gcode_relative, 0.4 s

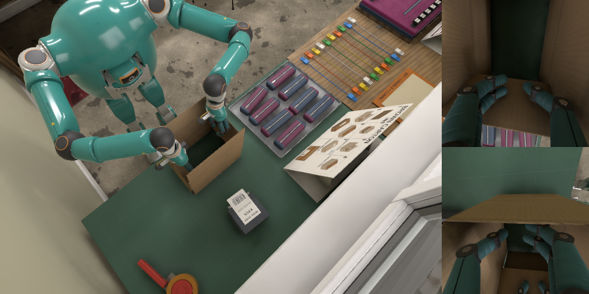R 589 1 160, 9 13 -99, -99 -11 -11, 26, tips 0 -21 145, 12 24 148, -12 20 147. L 528 179 155, 12 -9 -99, -99 -13 -11, 26, tips 0 22 145, 12 -21 146, -12 -21 147. Base. Camera 931 -56 1096, -32 20 -93, 57 82 -2

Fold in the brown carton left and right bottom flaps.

T1 G91 G1 X-1.5 Y5.0 Z93.5 A6.1 B0.6 C-0.1 S25.2
T1 M100 (index) 0.0 -3.6 -1.1
T2 G91 G1 X0.5 Y-6.3 Z95.2 A-6.2 B-1.0 C0.0 S26.0
T2 M100 (middle) 0.0 0.6 -1.4
